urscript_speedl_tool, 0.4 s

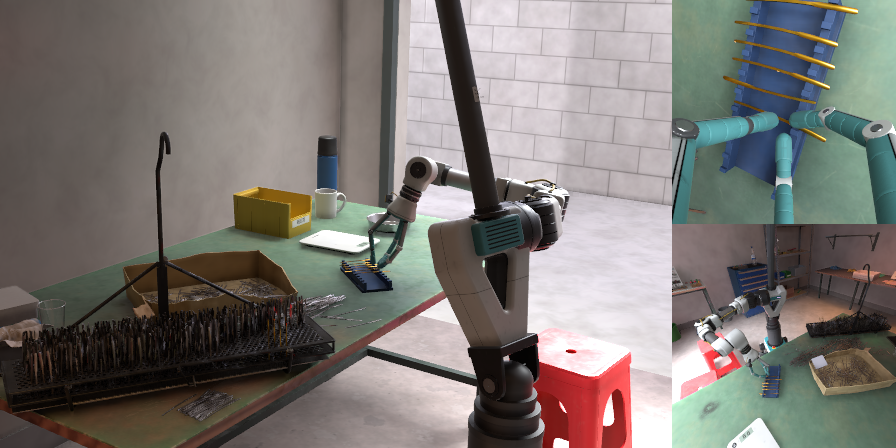R 132 790 2437, -39 92 -7, 92 39 0, 12, tips 0 -13 200, 11 6 200, -11 6 200. Base. Camera 843, 0 27 96, 100 -1 0

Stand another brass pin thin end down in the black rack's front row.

speedl(in_tool([0.007, 0.038, -0.017, 0.69, -0.18, -0.43]), a=5)
rq_move(237)
set_thumb([0.000, 0.000, 0.000])
set_index([0.000, 0.000, 0.000])
set_middle([0.000, 0.000, 0.000])
set_base([0.000, 0.000, 0.000])
